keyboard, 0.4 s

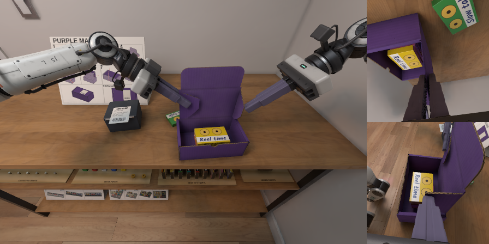R 198 257 341, -70 71 1, -1 -2 100, 0. L 9 266 381, 79 62 2, -1 -2 100, 7. Base. Head 6 43. Camera 416, 0 68 73, 100 0 0

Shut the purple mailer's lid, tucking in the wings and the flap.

R> f14 s19 i15 L> f5 s19 i14 x5
